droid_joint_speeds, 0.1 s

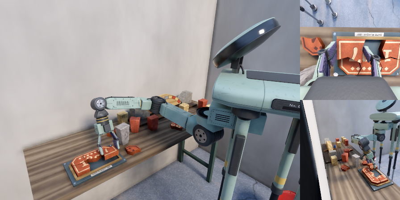R joints 28 94 -79 87 114 -102 -92, 689 187 78, -32 15 -93, 41 91 0, 74. Torso joints 591. Base. Camera 147 793 657, 42 -84 -36, -89 -45 1

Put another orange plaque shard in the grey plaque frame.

[0.01, -0.06, -0.03, 0.05, -0.06, 0.04, 0.01, 0.46, 0.000, 0.000, 0.000, 0.00]
